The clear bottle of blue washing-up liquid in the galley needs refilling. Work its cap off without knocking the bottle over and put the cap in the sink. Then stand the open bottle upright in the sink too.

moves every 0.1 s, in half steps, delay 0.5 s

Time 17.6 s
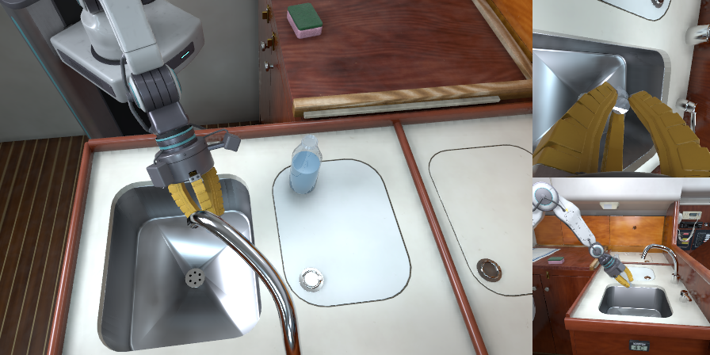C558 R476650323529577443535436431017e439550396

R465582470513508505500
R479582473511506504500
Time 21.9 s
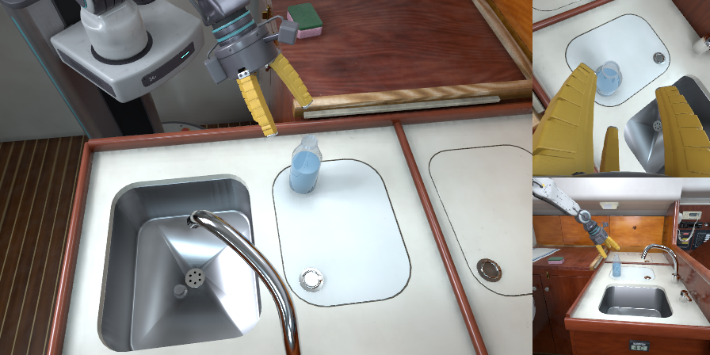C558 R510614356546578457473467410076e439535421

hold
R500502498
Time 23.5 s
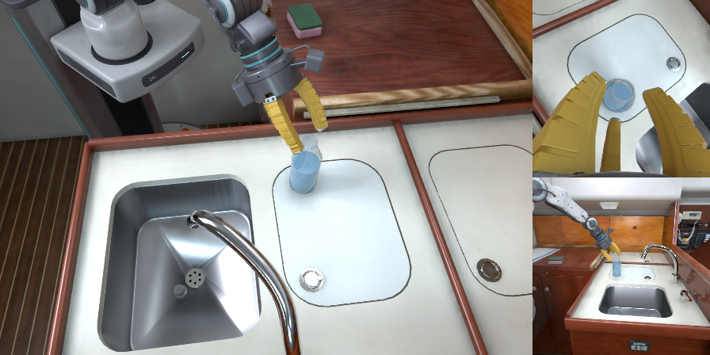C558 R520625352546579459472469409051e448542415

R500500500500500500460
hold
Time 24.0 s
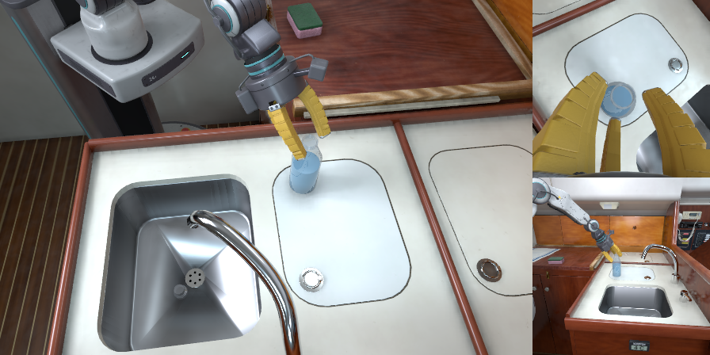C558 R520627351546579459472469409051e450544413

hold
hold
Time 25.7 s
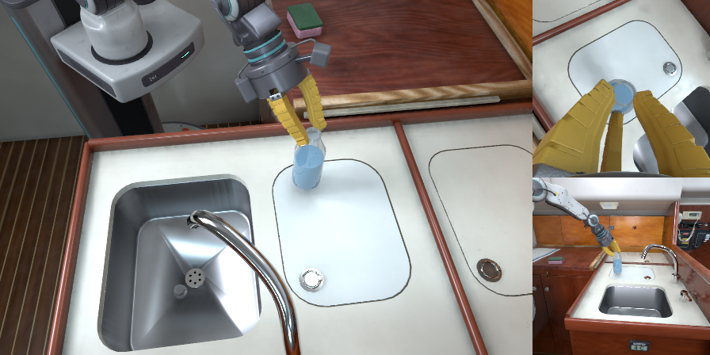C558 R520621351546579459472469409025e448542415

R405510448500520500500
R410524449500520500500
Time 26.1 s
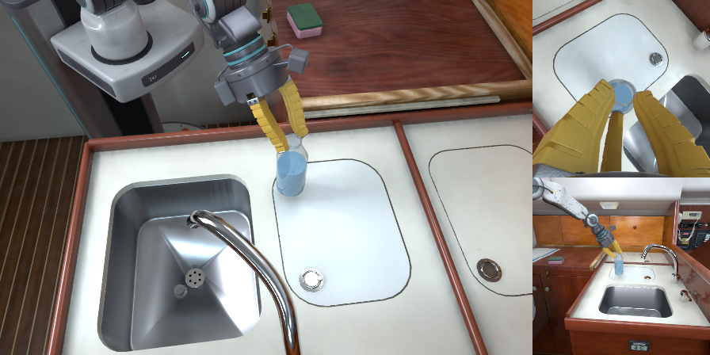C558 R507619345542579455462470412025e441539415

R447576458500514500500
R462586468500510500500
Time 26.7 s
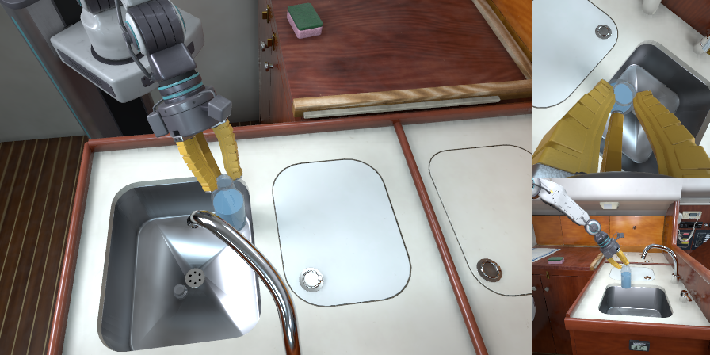C558 R482630329532579447445470422025e436542405

R498578500
R500562502
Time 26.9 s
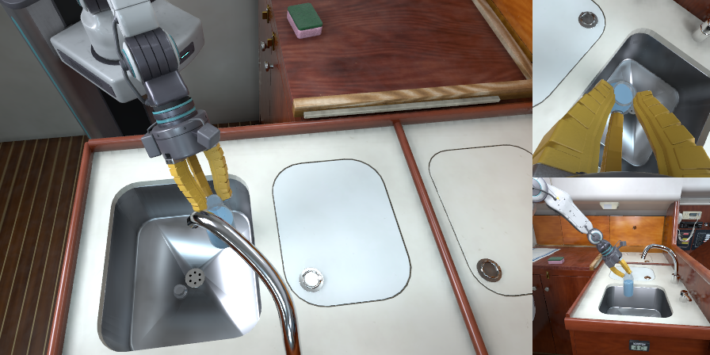C558 R479637326530579446443470424025e437544402

R500544500
R500532500
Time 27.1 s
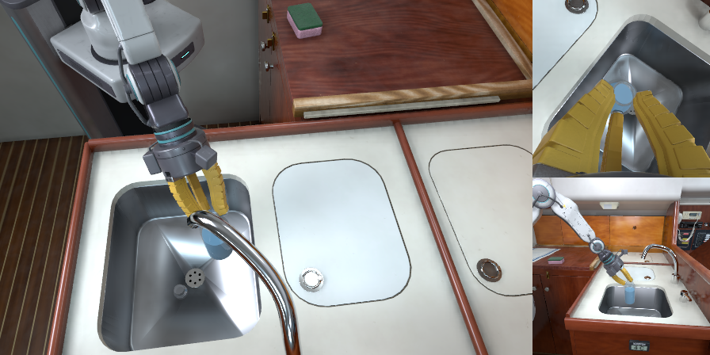C558 R478647325529579446442470425025e439549396

R500524502
hold
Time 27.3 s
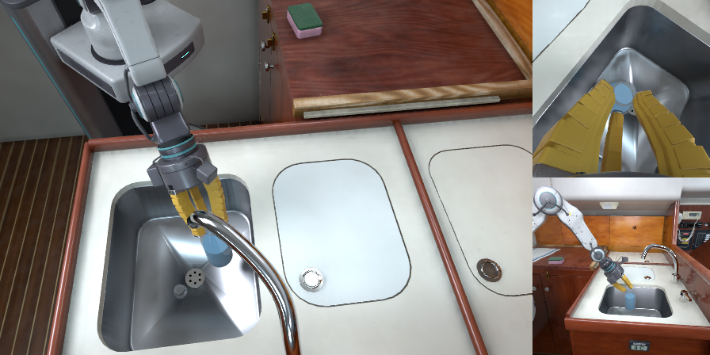C558 R477656324529579445441470425025e441555392

R499504504
R500504502
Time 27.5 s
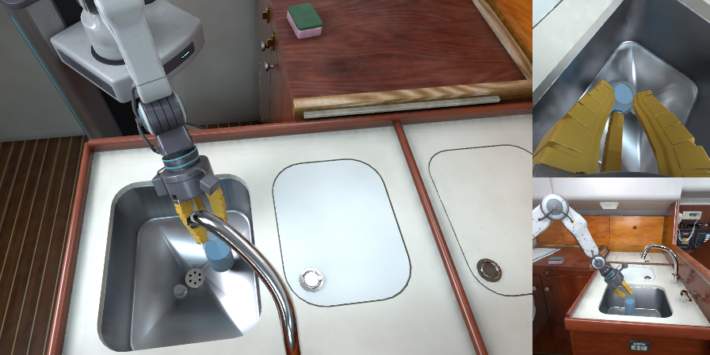C558 R477664324529579445441470425025e443559388

hold
R500506502502500500537
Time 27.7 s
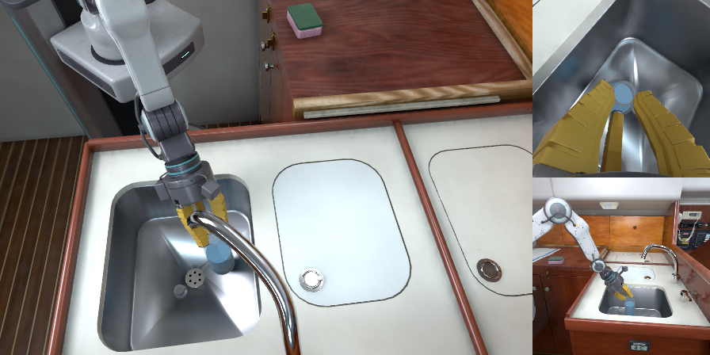C558 R477668324529579446441470425025e444563386

hold
hold
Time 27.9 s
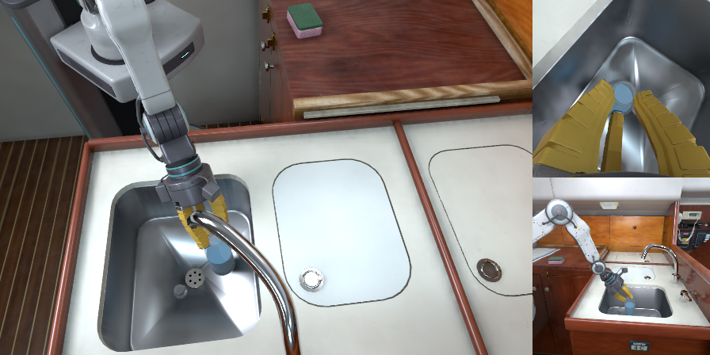C558 R477669324529578445441469425025e444563386

hold
hold
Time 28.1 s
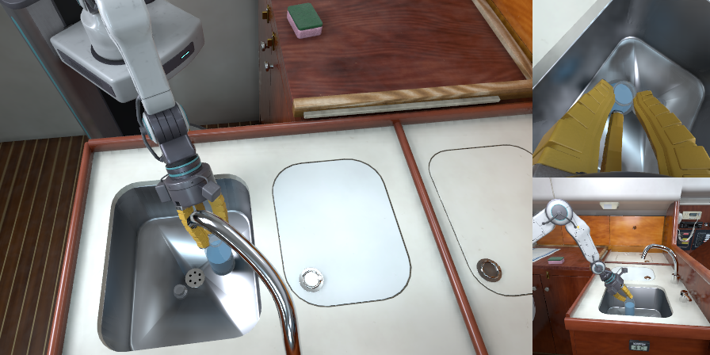C558 R477669324529578445441469425025e444563386

hold
hold
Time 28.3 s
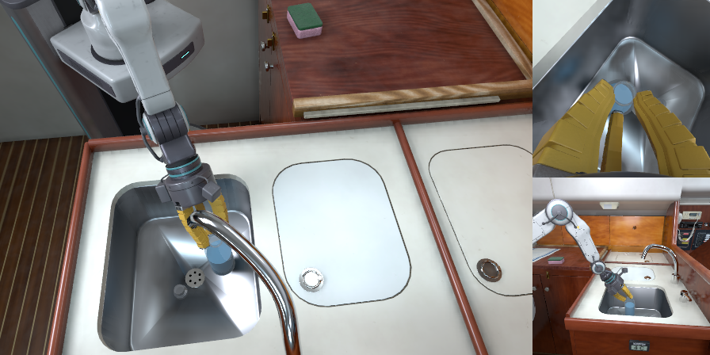C558 R477669324529578445441469425025e444563386

hold
hold
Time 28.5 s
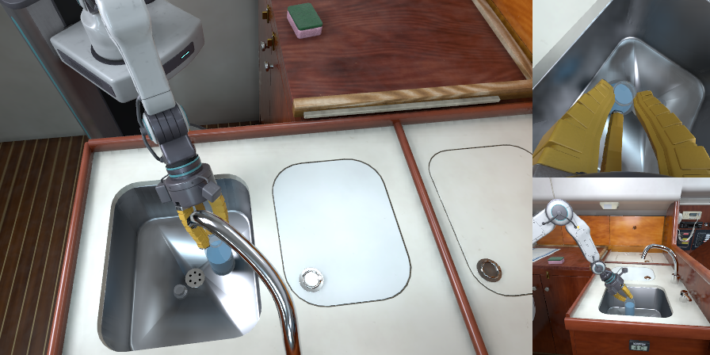C558 R477669324529578445441469425028e444563386

hold
R498496502500500500503
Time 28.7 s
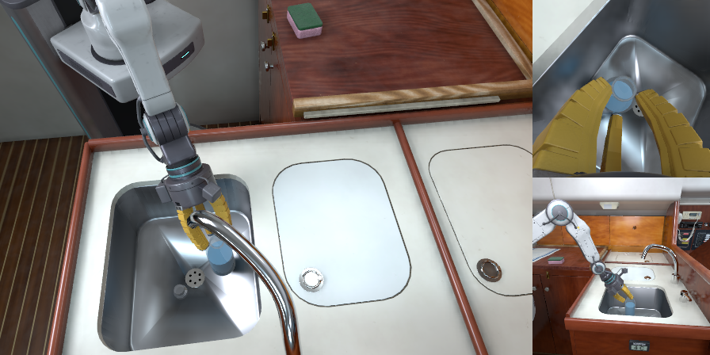C558 R477669324529579445441470425042e444563386

R493482513
R487464524500500500508
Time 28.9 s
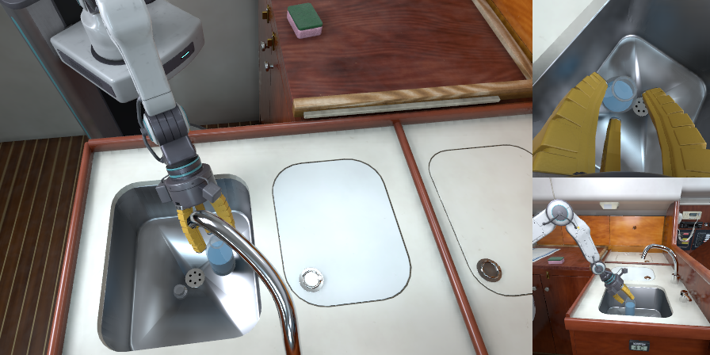C558 R477669324529579446441470425055e444563386

R483450531498500500500
R483444535498500500506
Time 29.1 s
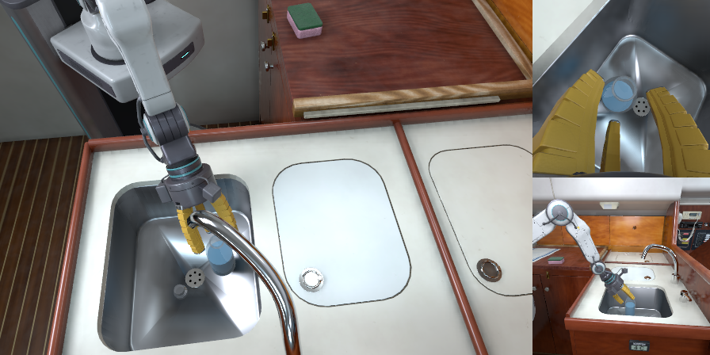C558 R477669324529579446441470425059e444563386

R482430537496500497500
R480418539493500496506
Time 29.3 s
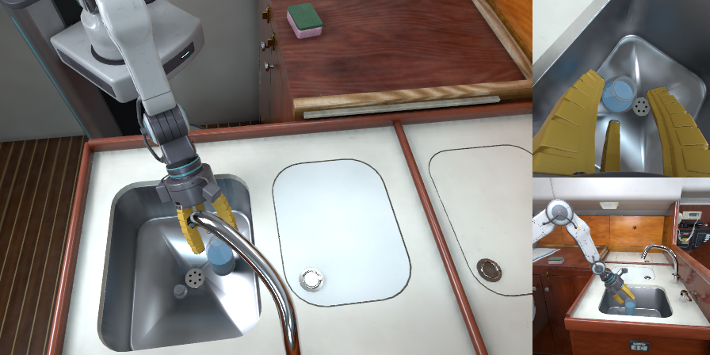C558 R477669324529579446441470425059e444563386

R477410540493500496500
R480412539493500496504
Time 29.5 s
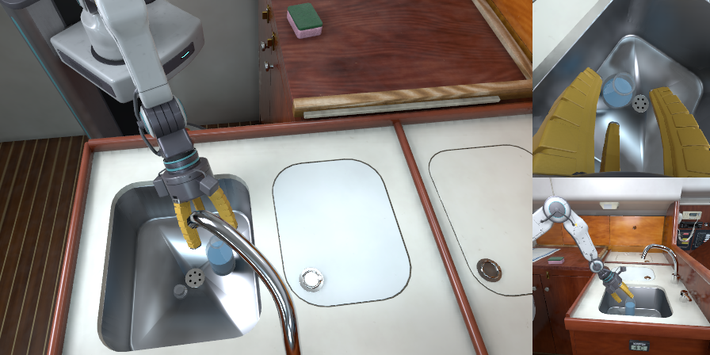C558 R475664328529579445441469425068e442557390

R483420535493500496500
R486436528495500497500
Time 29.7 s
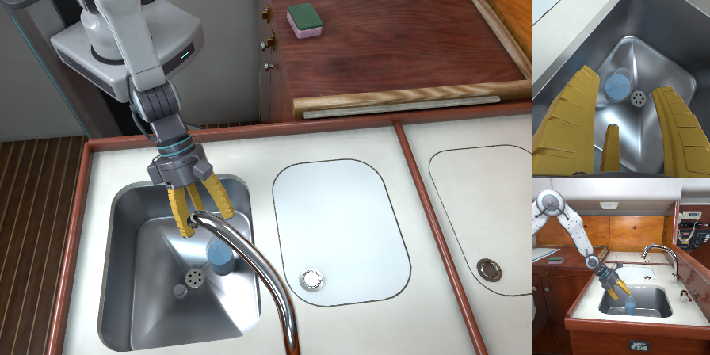C558 R474659331529578445441469425074e441554393

R491464514
R497488504
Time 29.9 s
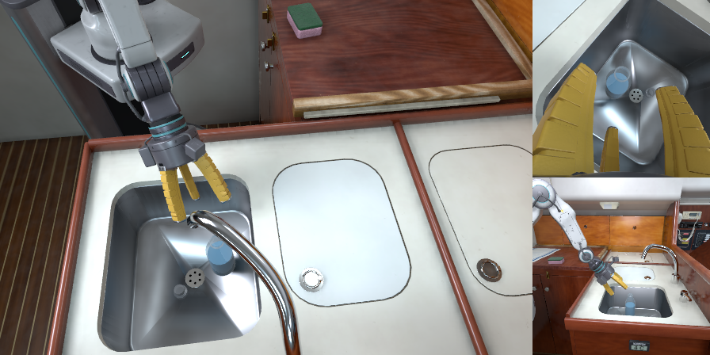C558 R471650335530576443441468426080e437547399

hold
hold
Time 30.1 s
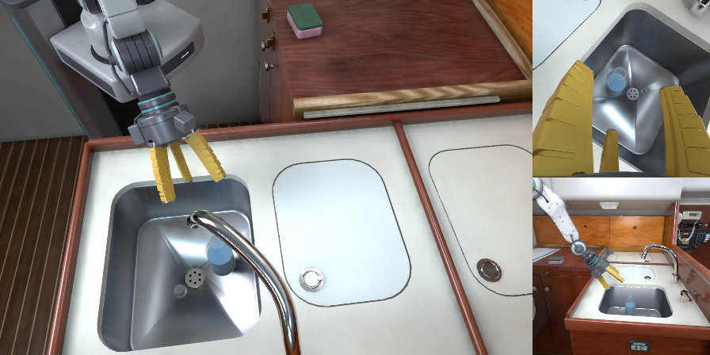C558 R469641339532574440440467427085e433540407

hold
hold
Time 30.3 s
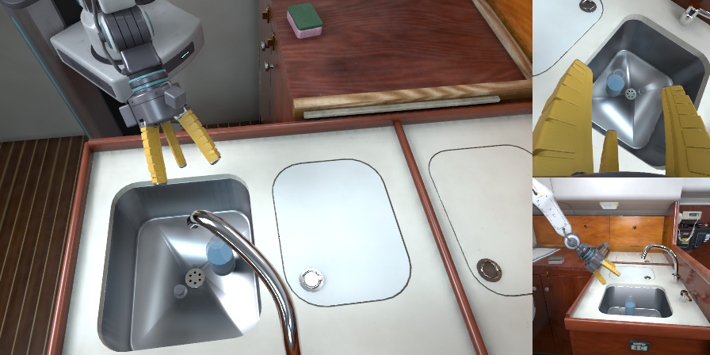C558 R467633343533572439440466428085e429535414

hold
hold
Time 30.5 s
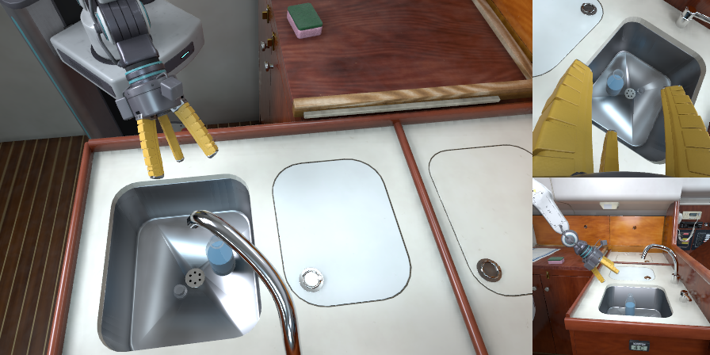C558 R467632343532572438440466428085e429534416

hold
hold
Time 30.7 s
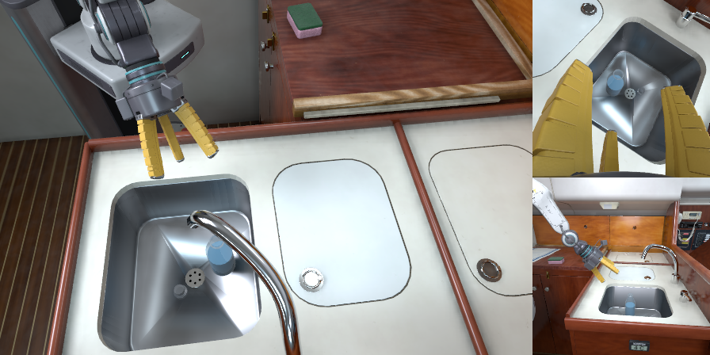C558 R467632343532572439440466428085e429534416

hold
hold
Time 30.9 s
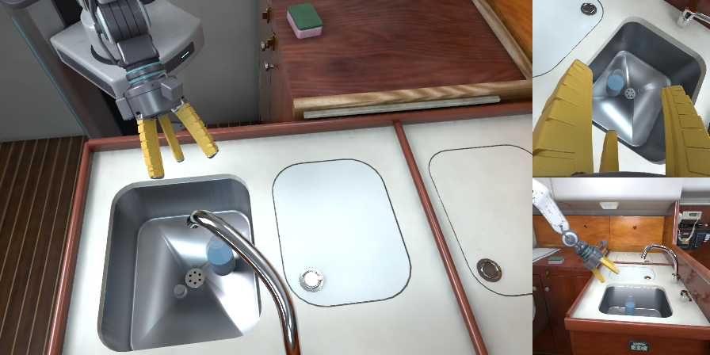C558 R467632343532572439440466428085e429535416

hold
hold
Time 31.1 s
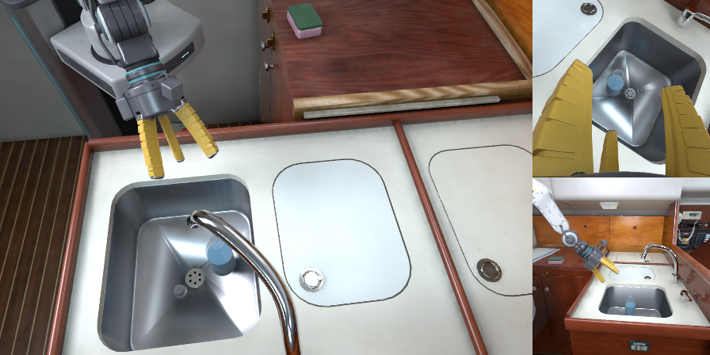C558 R467632343532572439440466428085e429535416

hold
hold
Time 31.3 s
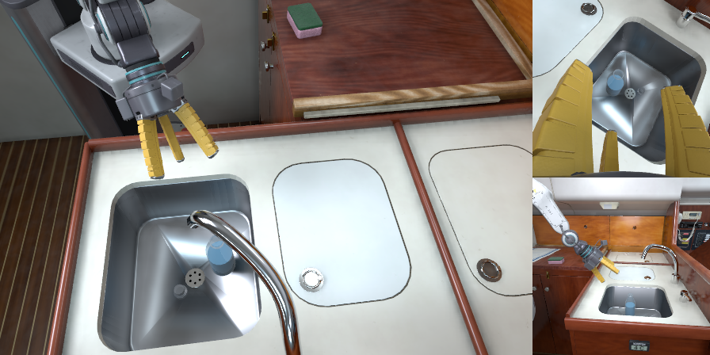C558 R467632343532572439440466428085e429535416

done
